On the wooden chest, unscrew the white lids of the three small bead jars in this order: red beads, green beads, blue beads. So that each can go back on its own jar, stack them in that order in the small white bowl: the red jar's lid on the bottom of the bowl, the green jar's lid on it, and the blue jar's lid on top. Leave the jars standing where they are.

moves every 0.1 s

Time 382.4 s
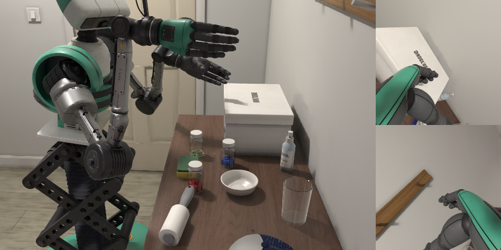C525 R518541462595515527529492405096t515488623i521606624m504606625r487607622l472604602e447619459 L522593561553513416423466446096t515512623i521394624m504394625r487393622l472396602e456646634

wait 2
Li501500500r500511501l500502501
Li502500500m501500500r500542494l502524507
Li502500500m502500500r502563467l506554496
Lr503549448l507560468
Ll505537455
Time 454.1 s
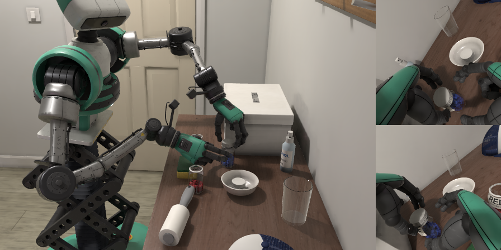C525 R522646518577547544550500413065t515507625i524587626m506587626r490541566l479539559e408642466 L532640523500600500416500554051t515486624i524421625m506420625r490460566l479461559e493578620

L500499499500465500500
hold
L501499501501496500500
hold
hold
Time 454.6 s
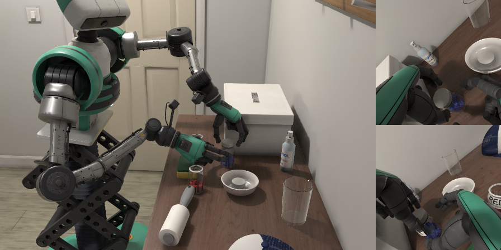C525 R522646518577547544550500413065t515507625i524587626m506587626r490541566l479539559e408642466 L532640523500600500403500526051t515486624i524421625m506420625r490460566l479461559e492577613

R506505504t500503500i500498500m500497500 L499500500
R513510509 L498501500t500498500i500501500m500501500
R517512511e515509513 L499501501t500499500
R516509511t500504500i500497500m500496500e514507511 L499501502t500497500i500503500m500503500
R512507508t500504500m500495500 Lt500496500r500499500
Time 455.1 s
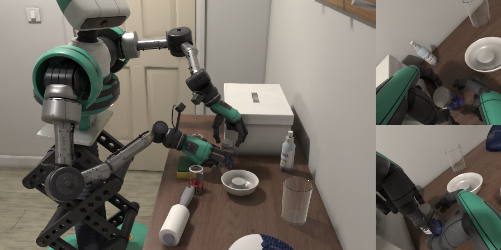C525 R528650521577547544550500413058t515510625i524584626m506583626r490541566l479539559e413645470 L531641523500600500403500526048t515485624i524422625m506421625r490460566l479461559e492577614

R508504505t500504500 Lt501486498i499506499m500506498r500499498l500500499
R504502502i500497500 Lt500498500i500501500m500502500r500499500l500500501
Ri500500499m500498499 Lt500503500m501500500r500500501l500500501
Rt500508499i500496499m500495499r500500498l500500499
Rt500503500m500498500r500499500l500500501 Lt500499500i500502500m500502500
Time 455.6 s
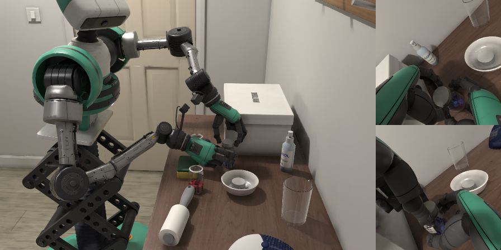C525 R530652523577547544550500413048t515516624i524581625m506578625r490541566l479539559e415646472 L531641524500600500403500526043t515482624i524424625m507424625r490460566l479461560e492577614

Rt500504500i500495500m500496500 Lt500496500m500502500
Rt500498500i500495500m500501500r500500501 Lt501483497i499508499m499508498r500500498l500500498
Rt500501500i500500501m500499500 Lt500498500i500503500m500503500r500501500l500500499
Rt501517497i499494499m500492498r500501498l500500498 Lt501491498i499505499m500504499r500500499
Rt502533491i499486497m499484495r500500497 Lt502481496i499511498m500508498r500500497l501499498
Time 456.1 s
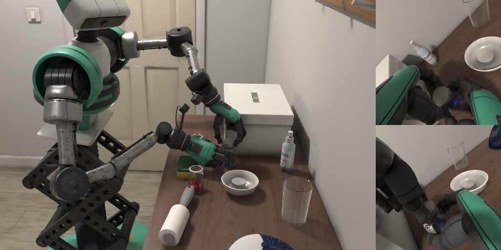C525 R530652522577547544550500413044t515518624i523576626m506577625r490540566l479540560e415646472 L531641524500600500403500526035t515477624i524427625m506428625r490460565l478461559e492577614

Rt504541485i498481495m499479493l501500497 Lt503471491i498515497m500513496
Rt504541485i498481495m499479493r500500497 L500500500t504463485i498520494m499517493r500500497l501499497
Rt504542484i498479494m499477492r500500497l501500498 Lt504463484i497521494m499518493r500500497
Rr500500497l500500498 L500501501t505461483i497524493m499521492l500500498
Rm500477492r500500497l500500498 Lr500500497l500500498
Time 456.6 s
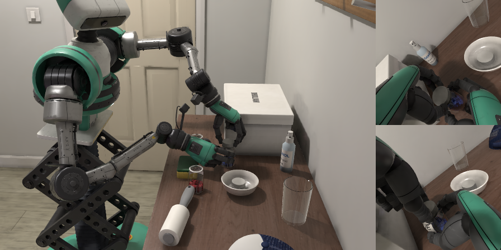C525 R530652523576547544550500413040t515520624i523575625m505576625r491540561l479540556e415646472 L531641523500600500404500526031t514475624i524428625m505429624r490460561l479460555e492577614

Ll500500498
Rr500500497l500501498 Lr500499497l500499498
hold
hold
R499501499i498480495r499501499l500501498 L500501500500490500500t506460482r499499499l500499498
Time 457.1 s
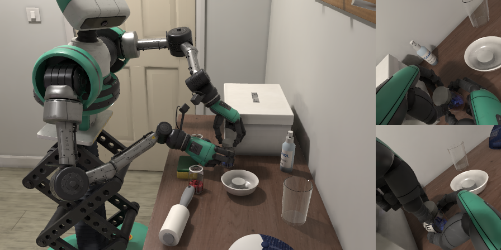C525 R530652523576547544550500414040t515519624i523574625m506575625r491540558l479541553e415646472 L531641524500600500404500526031t514475624i524429625m505430624r490459557l478459552e492578614

R499502499 L500501501500480500500e498498483
L500501500500475500500
R500502499r500501499 L500501501500476500500i496522493r500498499
L500501501500483500500e498507486
Lt513462484i497519494m500519493
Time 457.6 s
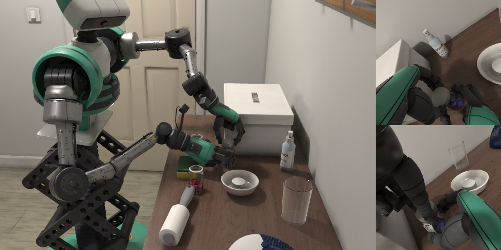C525 R530652523576547545551500414040t514519624i524574625m507575625r490542556l478541551e415646472 L531641523501600499400501494030t508475623i524430625m506429625r490457556l478458551e491578606

Rt505543483r500502499 Lt515463485
Lt515464486i497518495m500518493
Lt515465486
L500501501501497501500t516459481i496521493m498521491
L500501501501494501500e499506495
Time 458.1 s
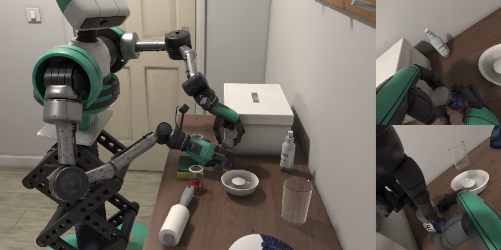C525 R530652523576547545551500414040t514520624i524574625m507576625r490543556l478541551e415646472 L531641524501600500400501492030t510475624i525430625m507429625r490457556l478458551e491579605

L500501501500491501500
L501501501500489500500t515459481i495522493m500519492e499512491
L501501501500489500500
L501501501500489500500e498511491
Rt506541484i498478494m498476491 L501501501500491500500t517459481
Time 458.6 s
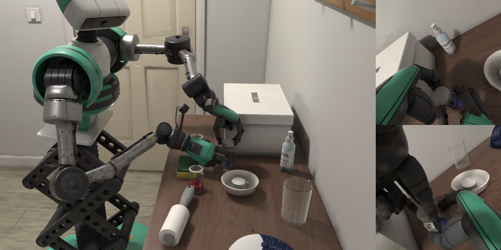C525 R530652523576547545551500414040t514521624i524575625m507576626r490543556l478541551e415646472 L531641523501600500403500478030t509475623i526430625m507430624r490457556l478458551e491583602

hold
Lt519459480m498520492
hold
hold
Rt508541484 L501500501500494501500t520458480i495523492
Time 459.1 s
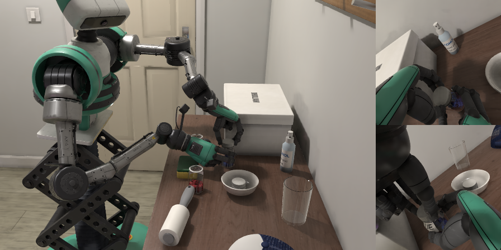C525 R530652523576547545551500414039t514521624i525575625m506576626r490543556l478541551e415646472 L531641523501600500403501475029t510475623i526430625m506430624r490457556l478458551e490584601

L501500501500491501500e498508491
L501501500500489500500
L501501501501490500500e497511490
L501501501501492500500
hold
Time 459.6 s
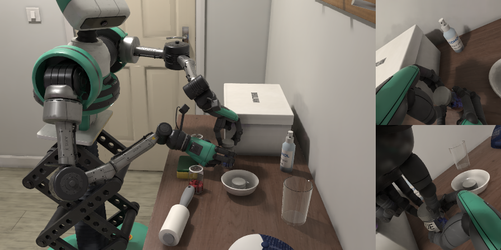C525 R530652523576547546552500414039t514521624i525574625m506576626r490543556l478541551e415646471 L530641523500600500407500463030t511475624i526430625m506431624r490457556l478458551e489587598

L502501501
Lm500517493
hold
L502501501500497500500
L502502500500495500500
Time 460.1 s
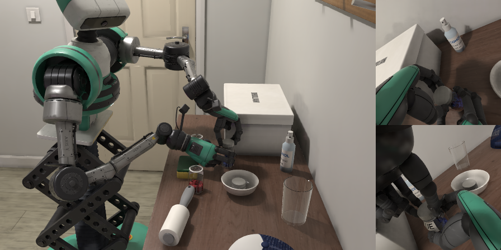C525 R530652523576547545551500414039t515521624i525575625m506576625r490543556l478541551e415646472 L531641524500600500408500462030t518476624i525429625m506433624r490457556l478458551e489587598

R499502500 L502503500500492500500
L501504499500488500500t503457480m500511496
R498503501t503539484i497476493m500476491 L501504499500485500500t497458481m500508497
L501504499500483500500t494459482m500507498
L501504499500486500500
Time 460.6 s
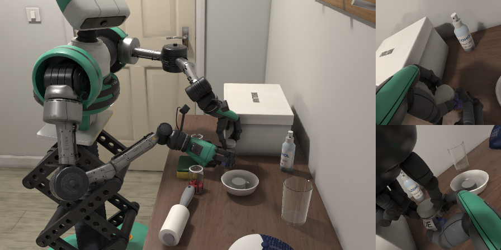C525 R530652522577547544550499414039t519522624i524576625m506576625r490543556l478541551e415646472 L531641524500600500417500444028t530476624i522429625m506437623r490457556l478458551e487588592

L501504499500492500500t493459482
Rt501539484
Lt494459482m500510496
hold
Rt500537487i497479495m499479493 Lt497468489i499518495m500508497
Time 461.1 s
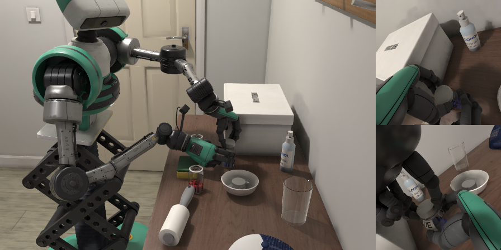C525 R530652522577547544550499413039t519522624i525575625m507576625r490543556l478541551e415646472 L531641523501600500421501439029t525476624i522429625m505435623r490457556l478458551e486589590

R498501500t499529491i497484496m499483494 L502502499t500488498i499506499m500503499
R499499500t498521494i497488497m500486496 L502501499t503500500i500499500m501500500
Rt498516496i498490498m500488497 L502501499t503500499i500498500m500499500
Rt498514497i499491498m500489497 Lt502500499i500497500m500498500
Rt498516496i499489498m500487496 Lt501500499i500497500m500497500
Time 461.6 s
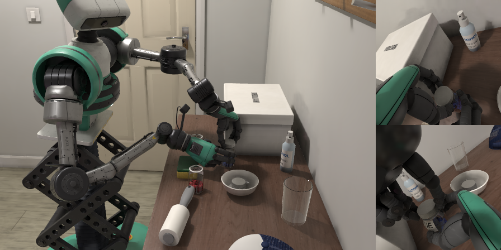C525 R530652522577547544550500413041t517520624i523576625m507576625r490543556l478541551e415646472 L531641523500600500421500438035t525481624i523427625m505434623r490457556l478458551e486589589

Rt499523494i499486497m499485495 Lt500504499i500494500m500493500r500501501l500501501
Rt500529492i498485497m499483495 Lt495509500i500491500m501488501r500501502
R499500500t502533490i498484496m499481494 Lt491508500i501493500r500502506l501502505
Lt492503500i501498500m501494501r500501504l501501504
L500499499500503500500t495499500i501502500r500501507l501501506
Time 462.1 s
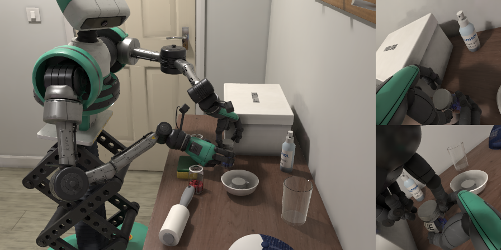C525 R530652522577547544550500413040t515520624i523574625m506575625r490543556l478541551e415646472 L531641523500600500421500439054t517489624i524418625m506421624r490459561l479460555e486589589

Rt503532490i499486497m500482494 L500499499500520500500t498498501m500499501r500501505
Rt502531491m500483495 L501500499500539500500t499498501r500501503l500501503e515494539
Rt502529492i499487498m500484496 L500500501500550500500r500500501
R500500501t502528493i498488498m499485496 L500500501500552500500r500500501l500500501
Rt502526493 L499500500500553500500e509498549
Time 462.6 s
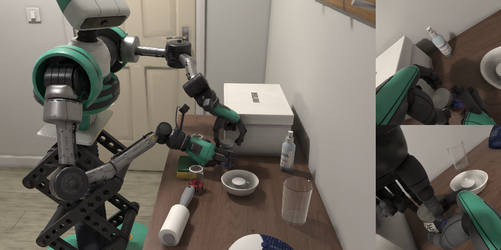C525 R530652522576547544550500413040t515520624i524574625m507576625r490543556l478541551e415646472 L531641523500600501400500495051t515486625i524420625m506420625r490460566l478461559e491587606

Rt502524494i498489498m499486496 L500500500500553500500
Rt501523495i499490498 L500499500499553500500
Rt501522495m500487496 L500499500499553501500
L500499500499551500500e500506521
L501499500499549500500
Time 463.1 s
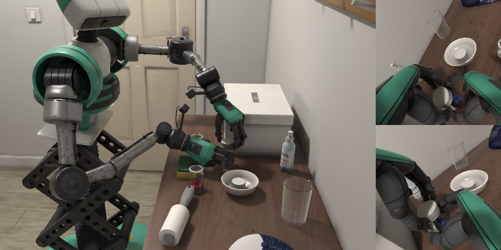C525 R530652522576547544550500413040t515519624i524574625m507576625r490543556l478541551e415646472 L531641523500600501435499576051t515486625i524420625m506420625r490460566l478461559e493589623

Rt502524494 L501499500499548500500
Rt502525494i498489498m499486496 L501499500499549501500
L501499500500550501500
Rt502526494m499485496 L500499500500551501500
L499499499499540500500
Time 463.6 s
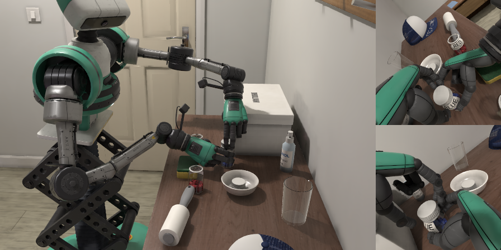C525 R530652522577547544550500413040t515520624i523574625m507576625r490543556l478541551e415646472 L531641523500600501504499600051t515486625i524420625m506420625r490460566l478461559e492595616

Rt502526493 L498499499499521500500
hold
hold
hold
L501500500
